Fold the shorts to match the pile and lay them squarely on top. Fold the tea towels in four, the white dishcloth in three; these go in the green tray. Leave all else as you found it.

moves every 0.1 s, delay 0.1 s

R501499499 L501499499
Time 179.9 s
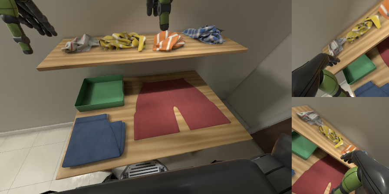C550 R508510322500600499486501599096t515488623i521606624m504606625r487607622l472604602e583487288 L430523327500600500515500401096t515512623i521394624m504394625r487393622l472396602e382512261 E492550

E509502
E531507
E562515
E595523
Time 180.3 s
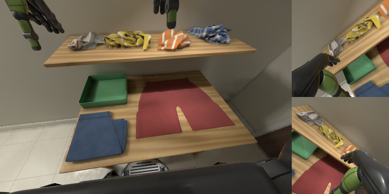C552 R517510321500600499497501600096t515488623i521606624m504606625r487607622l472604602e588486278 L441523335500600500503500400096t515512623i521394624m504394625r487393622l472396602e386512275 E498552

E621530
E639533
E644535
E636533
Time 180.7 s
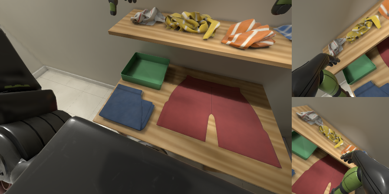C559 R560508301500600499551501586096t515488623i521606624m504606625r487607622l472604602e597485227 L503521354500600500449500414096t515512623i521394624m504394625r487393622l472396602e424510333 E531559

E617528
E587521
E551512
hold
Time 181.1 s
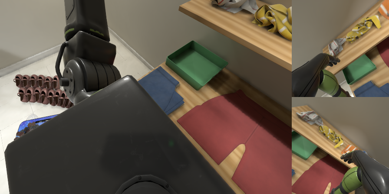C565 R581507273500600499583501556096t515488623i521606624m504606625r487607622l472604602e583483190 L551520344500600500418500443096t515512623i521394624m504394625r487393622l472396602e471509358 E556565

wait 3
R499499498
hold
E499500
E488499
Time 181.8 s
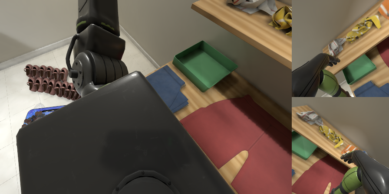C566 R581507270499600499584501554096t515488623i521606624m504606625r487607622l472604602e582483188 L554520343500600500416500445096t515512623i521394624m504394625r487393622l472396602e474509359 E557566

E467498
E440495
E411493
E386491
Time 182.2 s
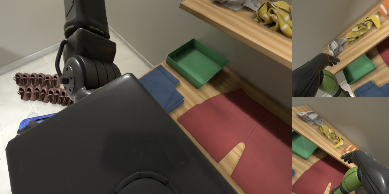C565 R575507283500600499574501567096t515488623i521606624m504606625r487607622l472604602e589483201 L537520350500600500426500432096t515512623i521394624m504394625r487393622l472396602e455509353 E548565

E364489
E348488
E337487
E334487
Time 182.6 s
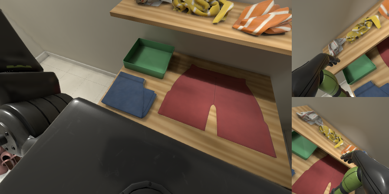C562 R538508317500600499523501597096t515488623i521606624m504606625r487607622l472604602e596484258 L469520350500600500478500403096t515512623i521394624m504394625r487393622l472396602e399510307 E513562

E337487
E346488
E361489
E383491
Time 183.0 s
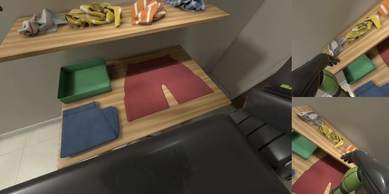C559 R479508322501600499454501589096t515488623i521606624m504606625r487607622l472604602e561485314 L404521301500600500547500412096t515512623i521394624m504394625r487393622l472396602e380510223 E472559

E409493
E438495
hold
hold
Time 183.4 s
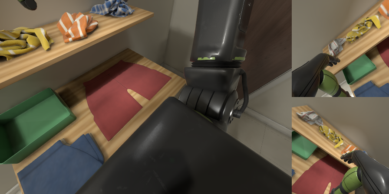C557 R449509307501600500424501565096t515488623i521606624m504606625r487607622l472604602e528485331 L388521259500600500577500436096t515512623i521394624m504394625r487393622l472396602e395511178 E450557

hold
hold
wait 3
E505501
E525503
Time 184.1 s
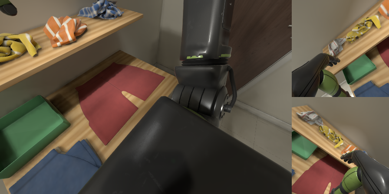C557 R447509305501600500422501562096t515488623i521606624m504606625r487607622l472604602e525485332 L387521256500600500579500438096t515512623i521394624m504394625r487393622l472396602e397511175 E448557

E556506
E589510
E615513
E628514
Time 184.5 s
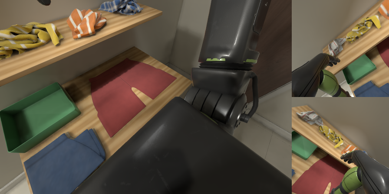C559 R466508317501600500441501580096t515488623i521606624m504606625r487607622l472604602e549485323 L396521285500600500560500420096t515512623i521394624m504394625r487393622l472396602e384510204 E463559

E627514
E610512
E580509
hold
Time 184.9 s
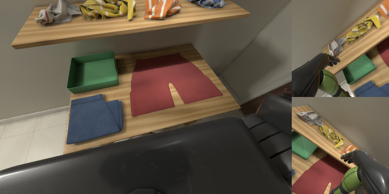C562 R511508325500600499490501599096t515488623i521606624m504606625r487607622l472604602e585484288 L434520333500600500511500401096t515512623i521394624m504394625r487393622l472396602e383510269 E494562

hold
hold
hold
hold
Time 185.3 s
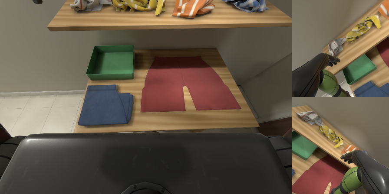C563 R520507324500600499500501600096t515488623i521606624m504606625r487607622l472604602e589484279 L444520340500600500501500400096t515512623i521394624m504394625r487393622l472396602e387510282 E500563

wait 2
E500495
E500475
E500450
E500434
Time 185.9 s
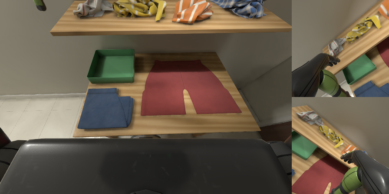C558 R520508322500600499500501600096t515488623i521606624m504606625r487607622l472604602e589485278 L444521339500600500501500400096t515512623i521394624m504394625r487393622l472396602e387511280 E500558

E500440
hold
hold
hold
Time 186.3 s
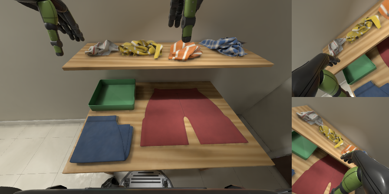C546 R520511319500600499500501600096t515488623i521606624m504606625r487607622l472604602e589487274 L444524335500600500501500400096t515512623i521394624m504394625r487393622l472396602e387513277 E500546

hold
hold
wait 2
B500498497
B501490485
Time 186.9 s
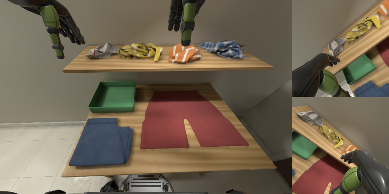C546 R520511319500600499500501600096t515488623i521606624m504606625r487607622l472604602e590488274 L444524335500600500501500400096t515512623i521394624m504394625r487393622l472396602e387513277 E500546

B502478467
B502468451
B502463444
B502464446
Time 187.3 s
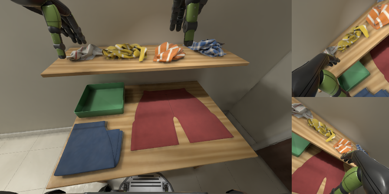C546 R521511319500600499500501600096t515488623i521606624m504606625r487607622l472604602e591488274 L446524335500600500500500400096t515512623i521394624m504394625r487393622l472396602e388513277 E500546

B502471456
B501481471
B500493489
hold
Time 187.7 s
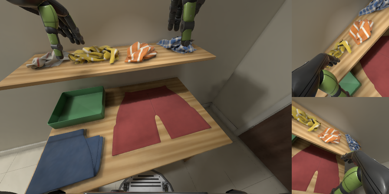C546 R519511318500600499500501600096t515488623i521606624m504606625r487607622l472604602e586487274 L443524335499600500501500400096t515512623i521394624m504394625r487393622l472396602e384514276 E500546

hold
hold
hold
hold
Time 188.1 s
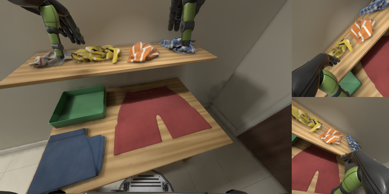C546 R520511319500600499500501600096t515488623i521606624m504606625r487607622l472604602e590488274 L444524335500600500501500400096t515512623i521394624m504394625r487393622l472396602e387513277 E500546

L503498498
hold
hold
hold
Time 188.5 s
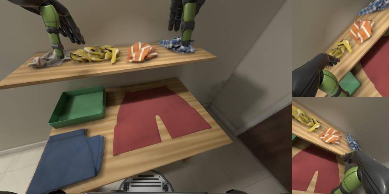C546 R520511319500600499500501600096t515488623i521606624m504606625r487607622l472604602e589488274 L444524335500600500501500400096t515512623i521394624m504394625r487393622l472396602e387513277 E500546

R504505498500499500500t500508501i500493501m500492500r500492500l500494503 L505511497t500492501i500507501m500508500r500508500l500506503
R507512497500497500500t500512501i500488501m500488500r500488500l500491505 L511523495t500489501i500512501m500512500r500512500l500509505
R508515497500496500500t500513501i500486501m500488500r500488500 L512528494t500487501i500514501m500512500r500512500
R508515497500496500500t500510500i500490500m500489500r500489500l501494503 L511528494t500492500i500508500m500506500r500506500
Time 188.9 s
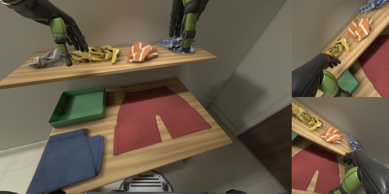C546 R521515318500600499497501600084t515497624i521596626m504597625r488597622l472598606e592489275 L447531334500600500501500400084t515503624i521404626m504403625r488403622l472402606e386515277 E500546

R506515496500497501500t500510501i500496501m500497500r500494500l501494502 L510528495t500490501r500506500l501505502
R505516496500497501500t500504500i500498500m500496500l500498501 L510529495t500496500i500503500m500504500l501503501
R506517497501496500500t500510500i500495500m500497500r500499500l500497501 L509530496m500505500r500504500l500503501e497507501
R506518497501496500500t501520498i500489499m500494499 L508531497t500497500m500501500l500502501
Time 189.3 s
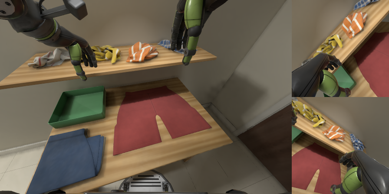C546 R524523317500600500491500600065t515508625i521588626m504589625r488590622l472592608e598494276 L451546333500600500501500400069t515494625i521411626m504410625r488410622l473408608e384520278 E500546

R506519497500496500500t500502500i500501500m500498500 L508532497t501483499i500509500m500504500
R505520497500496500500t500491500i500504500m500501500e510509500 L508534498t500495500i500502500m500502500
R504521498500496500500e510509500 L506535500500501500500t500505500i500498500m500502500
R504523498500496500500m500501500e510510502 L505537501t499511500
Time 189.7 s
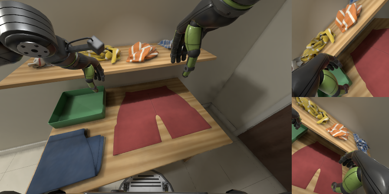C546 R526533317500600500485500599064t515508625i521588626m504588625r488589622l472590609e603498276 L454562332500600500500500400059t515487625i521414626m504412625r488411622l472409609e383525280 E500546

R504525498500496500500e510511503 L505539501
R504526498500496500500e510512503 L504541502500501500500
R503528498500496500500e509513504 L503543503
R503530499500496500500e509514504 L503544504500501500500
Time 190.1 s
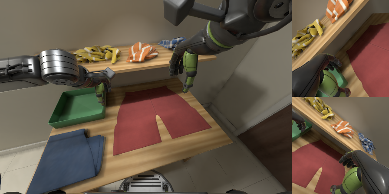C546 R527545316500600500479500598067t515506625i521588626m504588625r488589622l472590609e607504278 L456581334500600500499500400068t515495624i521412626m504412625r488411622l472409609e383532284 E500546

R503531499500495500500e509515505 L503543505
R503532498500495500500e509515506 L503542505
R502533498500496500500e508515507 L503540506500501500500
R501535498500496500500e506515507 L503537507
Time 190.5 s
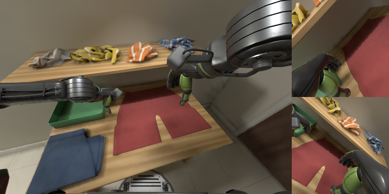C546 R528560316500600500472500596067t515506625i521588626m504588625r488589622l472590609e611510280 L457600337499600499497499400068t515495624i521412626m504412625r488411622l472409609e384540288 E500546

R499536499500496500500e503514509 L502534508502501499500
R496537498500496500500e499513513 L502530510504502499500
R490540497500496500500e492512520 L501529514504501500500
R485541496500497500500e485512527 L501528517504501500500
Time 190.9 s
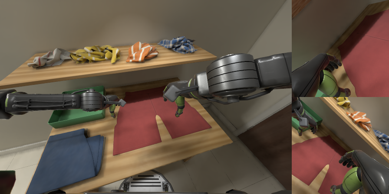C546 R526577315500600500466501594067t515506625i521588626m504588625r488589622l472590609e610516286 L458614342500600503495503400068t515495624i521412626m504412625r488411622l472409609e386547292 E500546

R480542495500497500500e477512532 L500526519505502499500
R477542495500496500500e472515534 L500524521505502499500
R476539493501496500500e470518533 L499520521504501500500
R476536492501497501500e467521531 L499516522504501500500
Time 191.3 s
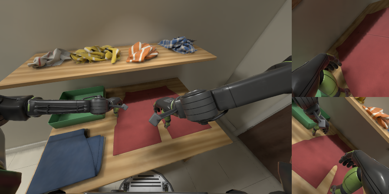C546 R516596313501600500460501592067t515506625i521588626m504588625r488589622l472590609e598523301 L458626352501600509493509401068t515495624i521412626m504412625r488411622l472409609e389554294 E500546

R477532492501497501500 L500512521504501500500
R477529493501497500500 L501509519503501500500
R476526493501497499500 L501506519
R475523493501497498500 L500505519
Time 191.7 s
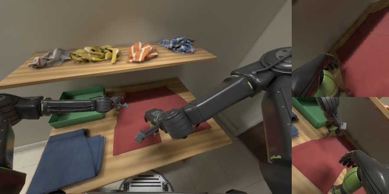C546 R506608310501600500457500590067t515506625i521588626m504588625r488589622l472590609e587530310 L458631360501599513491513401068t515495624i521412626m504412625r488411622l472409609e391556297 E500546

R475522493501497498500 L501504519499500499500e510500509
R474521493501497499500 L501504518e510498509
R473519493501497499500 L501502518
R473518493501497499500 L501502518500499501500
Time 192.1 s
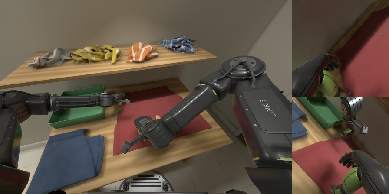C546 R493619307504600502452500588067t515506625i521588626m504588625r488589622l472590609e566540317 L458633370501599511491512401068t515495624i521412626m504412625r488411622l472409609e396557301 E500546

R473516492501497499500 L501502517499500501500
R473515492501497499500 L502501517499500500500
R472513493501497499500 L501500517
R471512493501497499500 L501500516499500500500
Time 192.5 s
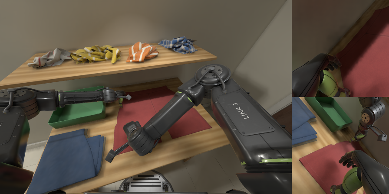C546 R481627305506600503448500585067t515506625i521588626m504588625r488589622l472590609e551547318 L458635378501600510491510401068t515495624i521412626m504412625r488411622l472409609e401557304 E500546

R471511492502498499500e480538498 L501500516
R473510492501498499500e486547496 L502499516
R484505495e491528496 L502499509
L501498502
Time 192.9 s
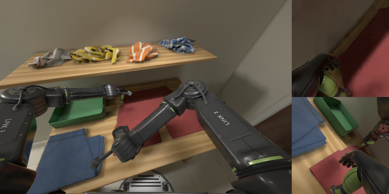C546 R470631302508600504446501584067t515506625i521588626m504588625r488589622l472590609e543561317 L459635384501600509491509401068t515495624i521412626m504412625r488411622l472409609e405557307 E500546

R501499499
hold
hold
hold
L501498499
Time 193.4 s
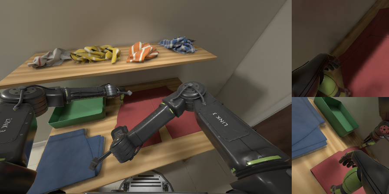C546 R470631302507600504446500584067t515506625i521588626m504588625r488589622l472590609e543561317 L459635384501600509491509401068t515495624i521412626m504412625r488411622l472409609e405557307 E500546

R502498499
hold
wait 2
R495502500500502500500e496512498 L502501507498500500500e511497505
R488506501500504501500e492524494 L502503516497500501500
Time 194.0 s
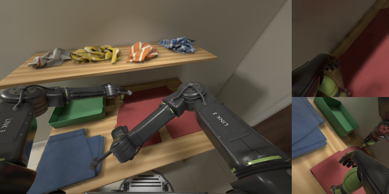C546 R470631303507600504446500584067t515506625i521588626m504588625r488589622l472590609e543563317 L459635384501600508491508401068t515495624i521412626m504412625r488411622l472409609e406557308 E500546

R487510502500506501500e491529492 L503504521496500501500
R487512502500507501500e491529491 L503507523496500500500
R488513501500506501500e492530489 L503508522497500500500
R490515501500505501500e495531488 L503510520497500501500
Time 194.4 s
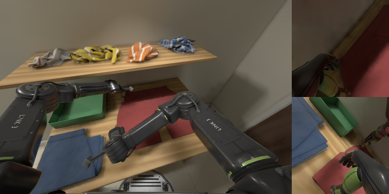C546 R463636303507600503454500589067t515506625i521588626m504588625r488589622l472590609e539576313 L459638394500600502491502400068t515495624i521412626m504412625r488411622l472409609e417559313 E500546

R493515501e497527489 L503510517
R495514500e500522490 L502510512
R498508499e500513494 L501505507
R500502499e500504498 L501501502
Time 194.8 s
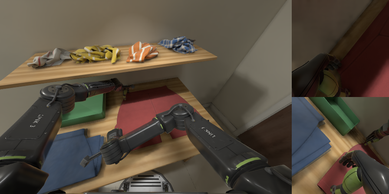C546 R460643304507600502457501590067t515506625i521588626m504588625r488589622l472590609e539585309 L460643401500600499491499400068t515495624i521412626m504412625r488411622l472409609e425564315 E500546

hold
hold
R501500499500501500500
R501501500 L501500498
